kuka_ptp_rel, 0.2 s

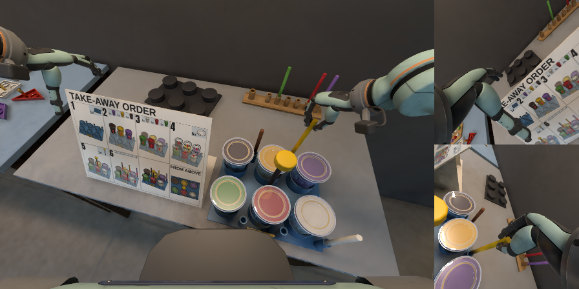R joints 55 94 -45 136 96 -63 52, 397 -238 245, -1 1 -100, 87 50 0, 7, tips 12 27 104, 20 46 105, 5 48 105. L joints 63 102 -41 129 110 -74 59, 417 294 325, 0 -1 -100, -97 24 0, 81, tips 13 24 95, 18 -102 96, 3 -103 97. Torso joints 287. Base. Head 0 52. Camera 108 0 583, 56 0 -83, 0 -100 0

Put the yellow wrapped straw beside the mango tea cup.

R: PTP_REL {A1 -1.44, A2 -0.64, A3 -0.62, A4 0.14, A5 -2.64, A6 0.97, A7 0.37}
R: GRIP(5.3)
